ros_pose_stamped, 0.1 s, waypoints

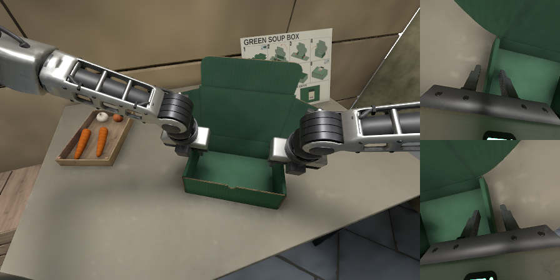R 449 -124 80, 38 0 -92, 0 -100 -1, 45. L 452 130 79, 37 0 -93, -1 -100 0, 40. Base. Head 11 46. Camera 121 15 480, 68 13 -72, 19 -98 0
right_pose: {position: {x: 0.4488, y: -0.1239, z: 0.0796}, orientation: {x: -0.981, y: 0.002, z: -0.194, w: 0.002}}
right_gripper: {position: 0.0452}
left_pose: {position: {x: 0.4524, y: 0.1302, z: 0.0786}, orientation: {x: 0.982, y: -0.007, z: 0.190, w: 0.000}}
left_gripper: {position: 0.0403}
base: {forward: 0.0000, left: 0.0000, turn_left: 0.000}
head: {pan: 0.190, tilt: 0.800}

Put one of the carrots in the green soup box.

right_pose: {position: {x: 0.4378, y: -0.1282, z: 0.1159}, orientation: {x: -0.980, y: -0.049, z: -0.192, w: 0.008}}
left_pose: {position: {x: 0.4382, y: 0.1512, z: 0.1211}, orientation: {x: 0.981, y: -0.008, z: 0.194, w: 0.001}}
base: {forward: -0.0001, left: 0.0000, turn_left: 0.000}
head: {pan: 0.189, tilt: 0.796}
